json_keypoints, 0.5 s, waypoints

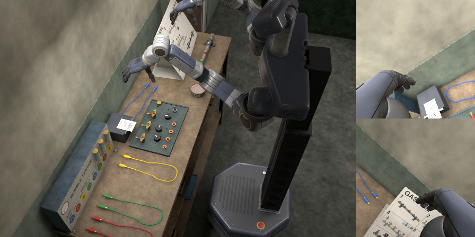R 474 -361 366, 0 1 -100, 100 0 0, 96, tips 15 -12 123, 21 106 124, 4 106 125, -13 107 122, -28 104 102. L 593 26 340, 0 1 -100, -100 0 0, 96, tips 15 12 123, 21 -106 124, 4 -106 125, -13 -107 122, -28 -104 102. Base. Camera 165 1073 1428, 16 -61 -78, -98 -21 -3
{"right": {"points": [474.4, -361.9, 486.3, 415.9, -361.2, 366.6, 531.9, -361.1, 366.1], "thumb": [14.9, -12.0, 123.1], "index": [21.1, 105.6, 124.2], "middle": [3.9, 106.3, 125.3], "ring": [-12.5, 106.7, 121.6], "little": [-28.1, 104.4, 102.2]}, "left": {"points": [593.8, 25.7, 459.7, 535.2, 26.4, 340.0, 651.2, 26.3, 339.4], "thumb": [15.1, 12.0, 123.1], "index": [21.1, -105.7, 124.2], "middle": [4.0, -106.2, 125.3], "ring": [-12.5, -106.9, 121.5], "little": [-28.1, -104.4, 102.2]}, "base": [0.0, 0.0, 0.000]}

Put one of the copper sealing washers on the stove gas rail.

{"right": {"points": [472.7, -358.8, 487.8, 414.3, -358.6, 368.0, 530.3, -358.5, 367.7]}, "left": {"points": [592.0, 28.6, 460.5, 533.7, 29.0, 340.7, 649.7, 28.9, 340.3]}, "base": [-1.0, 1.9, 0.000]}
